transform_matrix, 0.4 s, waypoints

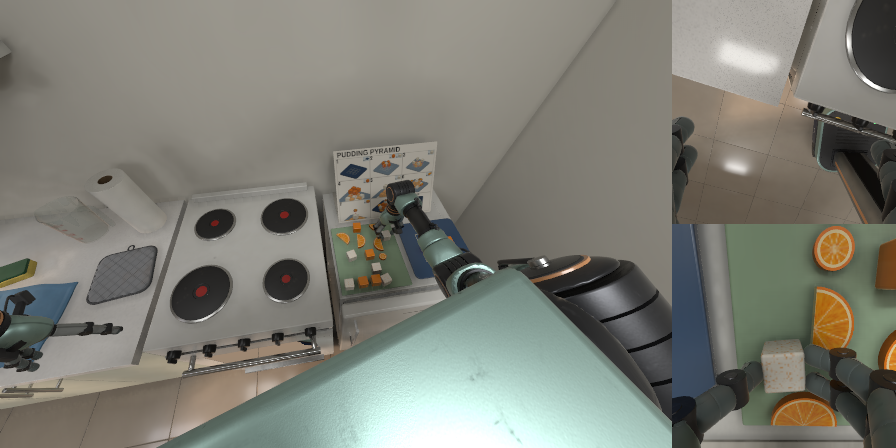R 496 -420 42, 0 0 -100, 21 98 0, 29, tips 0 -23 145, 12 22 147, -12 23 147. L 420 457 244, 0 0 -100, 0 -100 0, 126, tips 0 75 145, 12 -74 147, -12 -74 147. Base. Head -24 54. Camera 121 -29 790, 54 -24 -81, -41 -91 0
right matrix: -0.979 0.206 0.002 0.496 0.206 0.979 0.002 -0.420 -0.002 0.002 -1.000 0.042; gripper: 0.029; thumb: 0.000 -0.023 0.145; index: 0.012 0.022 0.147; middle: -0.012 0.023 0.147
left matrix: 1.000 0.000 -0.001 0.420 0.000 -1.000 -0.001 0.457 -0.001 0.001 -1.000 0.244; gripper: 0.126; thumb: 0.000 0.075 0.145; index: 0.012 -0.074 0.147; middle: -0.012 -0.074 0.147
base: 0.000 0.000 0.000
head: -0.419 0.937

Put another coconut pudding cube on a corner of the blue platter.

right matrix: -0.977 0.213 0.002 0.482 0.213 0.977 0.000 -0.448 -0.002 0.001 -1.000 0.074; gripper: 0.012; thumb: 0.000 -0.020 0.144; index: 0.012 0.019 0.146; middle: -0.012 0.021 0.146
left matrix: 1.000 0.000 0.000 0.420 0.000 -1.000 -0.001 0.458 0.000 0.001 -1.000 0.244
